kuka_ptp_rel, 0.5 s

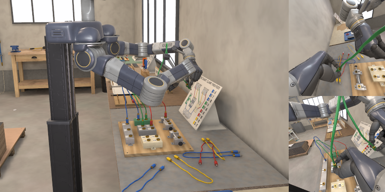R joints 17 68 -78 79 118 -72 -9, 352 97 1160, -71 16 -69, 21 98 0, 1, tips 12 36 124, 17 59 126, 6 45 62, -10 44 55, -22 42 50. L joints 53 83 -81 79 114 -71 -29, 514 176 1168, -22 -18 -96, -55 83 -3, 1, tips 12 -35 125, 16 -59 126, 7 -45 63, -10 -43 55, -22 -42 51. Torso joints 741. Base. Camera 385 -1482 1524, -6 97 -25, 100 6 -1

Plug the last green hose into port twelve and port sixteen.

R: PTP_REL {A1 -1.54, A2 -5.73, A3 -4.16, A4 -5.71, A5 -3.28, A6 1.40, A7 -5.64}
R: GRIP(0.0)
L: PTP_REL {A1 3.29, A2 -7.53, A3 -3.24, A4 -2.96, A5 2.77, A6 1.56, A7 3.75}
L: GRIP(0.0)
L: SET_thumb({thumb_x -2.3, thumb_y 0.8, thumb_z -1.0})
SET_torso({t1 -1.4})
